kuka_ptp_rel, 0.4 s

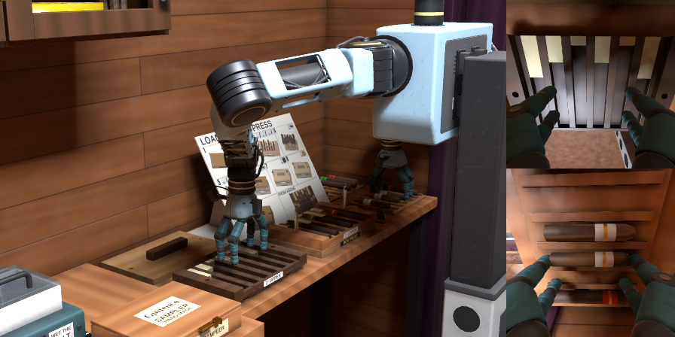R joints 38 85 -78 102 73 -55 24, 330 -457 19, -3 -5 -100, 100 -1 -3, 96, tips 19 -56 131, 19 57 132, -19 49 133, -19 -49 133. L joints 87 72 -125 124 -114 60 -31, 334 283 61, 0 0 -100, -1 -100 0, 86, tips 19 51 131, 19 -51 131, -19 -51 131, -19 52 131. Torso joints 864. Base. Camera -542 1417 617, 58 -78 -25, -80 -60 -1

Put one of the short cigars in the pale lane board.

R: PTP_REL {A1 2.22, A2 3.07, A3 2.92, A4 13.30, A5 -4.26, A6 -8.57, A7 10.54}
R: GRIP(81.3)
R: SET_index({index_x 0.0, index_y -1.0, index_z -0.2})
L: PTP_REL {A1 0.00, A2 0.03, A3 0.00, A4 -0.02, A5 0.02, A6 -0.02, A7 -0.06}
